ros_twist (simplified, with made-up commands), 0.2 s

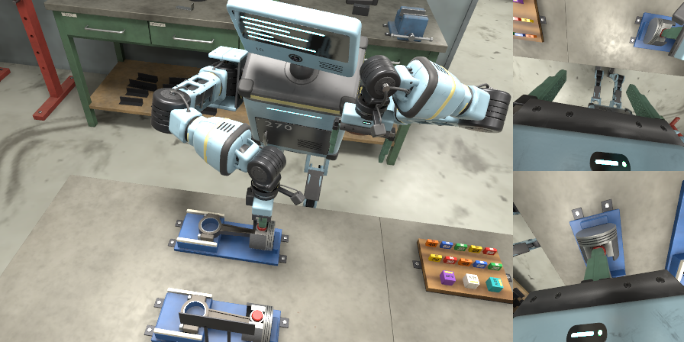R 512 -10 955, 0 2 -100, 99 11 0, 0. L 389 187 1152, 0 0 -100, 0 -100 0, 110. Base. Camera 1157 93 1774, -70 -14 -70, -24 97 5

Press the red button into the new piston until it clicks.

right_twist: {linear: {x: -0.004, y: 0.001, z: 0.114}, angular: {x: 0.02, y: 0.02, z: 0.01}}
right_gripper: {position: 0.015}
left_twist: {linear: {x: 0.000, y: 0.000, z: 0.000}, angular: {x: 0.00, y: 0.00, z: 0.00}}
left_gripper: {position: 0.110}
cmd_vel: {linear: {x: 0.000, y: 0.000}, angular: {z: 0.00}}
